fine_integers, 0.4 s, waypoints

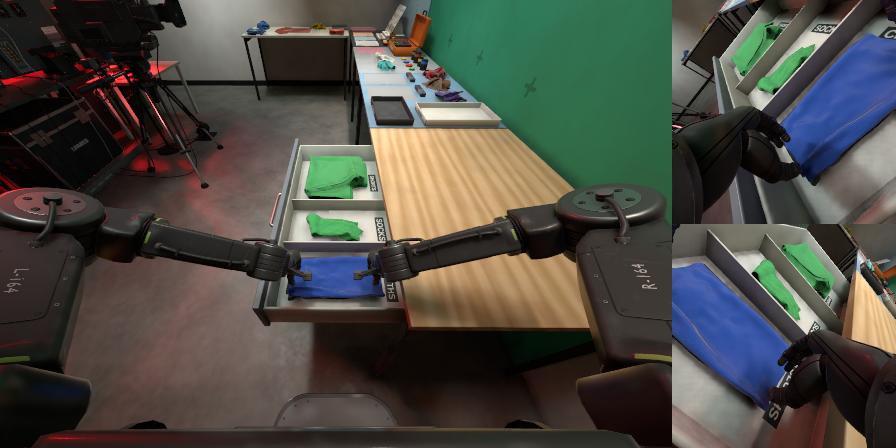R 448 -107 99, -13 -1 -99, 99 6 -13, 31, tips 13 18 104, 18 61 105, 4 61 105, -11 61 102, -23 63 92. L 448 117 100, -13 1 -99, -99 10 13, 30, tips 13 -18 105, 18 -60 105, 3 -61 105, -11 -61 102, -23 -63 91. Base. Head 0 48. Camera 133 0 672, 67 0 -74, 0 -100 0
44792,-10683,9908,-20837,-22246,1455,3059,1283,1776,10415,1761,6105,10520,359,6084,10511,-1065,6128,10210,-2340,6303,9169,44832,11738,9992,20465,-22657,-1481,3014,1260,-1797,10465,1750,-6049,10512,338,-6093,10501,-1053,-6113,10201,-2326,-6302,9141,0,0,0,-8,8367

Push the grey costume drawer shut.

44675,-11213,18637,-21086,-22501,1016,3077,1279,1711,10443,1768,6144,10549,390,6145,10537,-1064,6134,10207,-2361,6233,9182,45618,12793,18125,20548,-22797,-533,3001,1283,-1775,10509,1754,-6037,10509,321,-6143,10502,-1050,-6119,10198,-2343,-6295,9166,5,-19,-1,-10,8362
